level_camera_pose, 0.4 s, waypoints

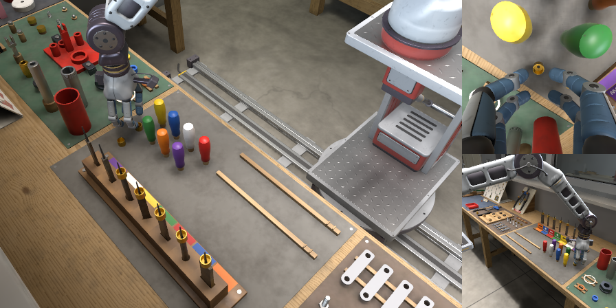R -251 740 716, 0 100 0, -12 0 -99, 27, tips 18 -22 147, 18 22 146, -18 21 146, -18 -21 147. Camera 786, 0 78 63, 100 0 0
R437685429500600500488500401027t500500500i500500500m500500500r500500500

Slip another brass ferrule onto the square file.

R437690429t500501500i500499500r500501500
